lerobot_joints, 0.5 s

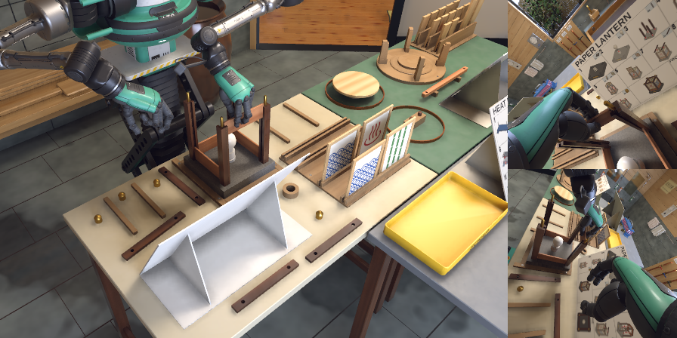R joints 79 79 -67 107 113 -72 -39, 433 -278 323, -1 0 -100, 41 91 -1, 38, tips 15 21 124, 24 73 125, 6 73 125, -10 40 66, -21 39 59. L joints 96 17 -99 107 51 -89 95, 460 -36 243, 5 9 -99, -100 -7 -6, 0, tips 15 -39 125, 25 -53 126, 7 -55 125, -10 -43 56, -22 -41 51. Torso joints 326. Base. Camera 1241 -667 980, -55 49 -67, 66 75 1
{"right_j1.pos": 79.1, "right_j2.pos": 79.2, "right_j3.pos": -66.7, "right_j4.pos": 107.5, "right_j5.pos": 113.4, "right_j6.pos": -71.6, "right_j7.pos": -39.3, "right_grip.pos": 39, "right_thumb_x.pos": 15.4, "right_thumb_y.pos": 20.6, "right_thumb_z.pos": 124.2, "right_index_x.pos": 23.7, "right_index_y.pos": 73.2, "right_index_z.pos": 125.3, "right_middle_x.pos": 6.1, "right_middle_y.pos": 73.3, "right_middle_z.pos": 125.3, "right_ring_x.pos": -10.0, "right_ring_y.pos": 40.2, "right_ring_z.pos": 65.9, "right_little_x.pos": -21.1, "right_little_y.pos": 38.7, "right_little_z.pos": 59.3, "left_j1.pos": 96.0, "left_j2.pos": 17.1, "left_j3.pos": -98.8, "left_j4.pos": 106.7, "left_j5.pos": 50.8, "left_j6.pos": -89.5, "left_j7.pos": 94.9, "left_grip.pos": 0, "left_thumb_x.pos": 15.3, "left_thumb_y.pos": -38.6, "left_thumb_z.pos": 125.2, "left_index_x.pos": 24.8, "left_index_y.pos": -53.0, "left_index_z.pos": 126.4, "left_middle_x.pos": 6.7, "left_middle_y.pos": -54.5, "left_middle_z.pos": 125.0, "left_ring_x.pos": -9.9, "left_ring_y.pos": -43.1, "left_ring_z.pos": 55.6, "left_little_x.pos": -21.7, "left_little_y.pos": -41.4, "left_little_z.pos": 50.8, "t1.pos": 326.5, "forward.pos": 0.0, "left.pos": 0.0, "turn_left.pos": 0.0}

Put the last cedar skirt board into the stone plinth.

{"right_j1.pos": 79.3, "right_j2.pos": 79.2, "right_j3.pos": -66.6, "right_j4.pos": 107.5, "right_j5.pos": 113.5, "right_j6.pos": -71.8, "right_j7.pos": -39.2, "right_grip.pos": 39, "right_thumb_x.pos": 15.4, "right_thumb_y.pos": 20.4, "right_thumb_z.pos": 124.2, "right_index_x.pos": 23.5, "right_index_y.pos": 73.3, "right_index_z.pos": 124.8, "right_middle_x.pos": 5.4, "right_middle_y.pos": 73.7, "right_middle_z.pos": 124.8, "right_ring_x.pos": -10.0, "right_ring_y.pos": 40.3, "right_ring_z.pos": 65.6, "right_little_x.pos": -20.8, "right_little_y.pos": 38.7, "right_little_z.pos": 59.3, "left_j1.pos": 88.4, "left_j2.pos": 14.3, "left_j3.pos": -107.7, "left_j4.pos": 101.9, "left_j5.pos": 41.2, "left_j6.pos": -82.6, "left_j7.pos": 100.9, "left_grip.pos": 0, "left_thumb_x.pos": 18.6, "left_thumb_y.pos": -58.4, "left_thumb_z.pos": 118.1, "left_index_x.pos": 21.7, "left_index_y.pos": -42.8, "left_index_z.pos": 122.4, "left_middle_x.pos": 5.7, "left_middle_y.pos": -45.3, "left_middle_z.pos": 120.4, "left_ring_x.pos": -10.1, "left_ring_y.pos": -43.4, "left_ring_z.pos": 55.4, "left_little_x.pos": -21.3, "left_little_y.pos": -41.4, "left_little_z.pos": 50.8, "t1.pos": 325.0, "forward.pos": 0.0, "left.pos": 0.0, "turn_left.pos": 0.0}
